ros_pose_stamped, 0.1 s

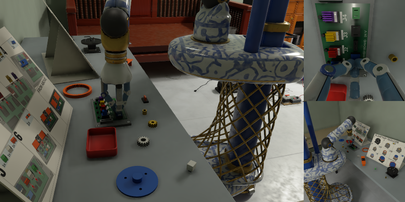R 393 386 37, 1 -1 -100, -97 22 -1, 0, tips 0 -6 147, 6 3 147, -5 4 147. Base. Camera 289 1082 427, 0 -89 -46, -100 -1 3
pose: {position: {x: 0.3927, y: 0.3861, z: 0.0368}, orientation: {x: -0.623, y: 0.783, z: -0.005, w: 0.001}}
gripper: {position: 0.0000}
thumb: {thumb_x: 0.0000, thumb_y: -0.0061, thumb_z: 0.1470}
index: {index_x: 0.0064, index_y: 0.0034, index_z: 0.1468}
middle: {middle_x: -0.0050, middle_y: 0.0037, middle_z: 0.1468}
base: {forward: 0.0000, left: 0.0000, turn_left: 0.000}

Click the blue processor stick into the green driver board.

pose: {position: {x: 0.3925, y: 0.3851, z: 0.0301}, orientation: {x: -0.622, y: 0.783, z: -0.005, w: -0.003}}
gripper: {position: 0.0036}
thumb: {thumb_x: 0.0000, thumb_y: 0.0071, thumb_z: 0.1404}
index: {index_x: -0.0089, index_y: -0.0052, index_z: 0.1373}
middle: {middle_x: 0.0106, middle_y: -0.0063, middle_z: 0.1365}
base: {forward: -0.0001, left: 0.0001, turn_left: 0.000}
